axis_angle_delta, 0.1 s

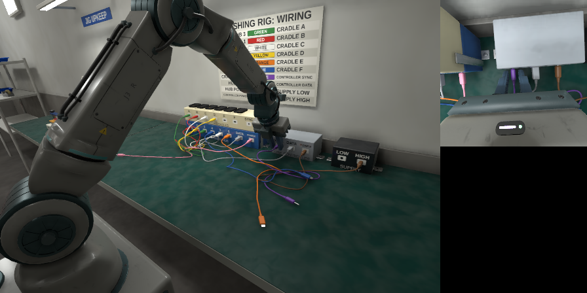R 702 -68 43, 42 0 -91, 1 -100 0, 21. Base. Camera 22 -413 382, 68 61 -40, 64 -77 -9

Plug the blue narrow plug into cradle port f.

position: -0.3 -0.1 0.7; rotation: -0.11 -0.98 -0.18 0.1
base: 0.0 0.0 0.0
